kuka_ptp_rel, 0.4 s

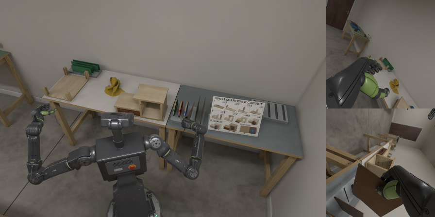R joints -44 36 82 121 -72 74 66, 267 -522 217, 81 -36 -47, 35 93 -10, 0, tips 17 40 124, 21 54 125, 2 49 125, -12 47 120, -27 48 109. L joints -7 69 62 123 83 -69 90, 397 407 460, 67 -69 -26, -72 -69 -2, 60, tips 15 -10 124, 21 -85 126, 4 -84 126, -13 -85 122, -28 -87 109. Torso joints 460. Base. Camera -795 -50 1528, 68 -18 -71, -24 -97 1

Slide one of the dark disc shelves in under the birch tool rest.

R: PTP_REL {A1 -0.02, A2 0.04, A3 -0.02, A4 0.18, A5 -0.09, A6 -0.08, A7 0.18}
R: SET_ring({ring_x 0.0, ring_y -1.8, ring_z -1.3})
L: PTP_REL {A1 -0.04, A2 -0.05, A3 -0.06, A4 -0.17, A5 0.03, A6 0.09, A7 -0.19}
L: GRIP(59.8)
SET_base({forward 2.2, left 3.3, turn_left -0.29})
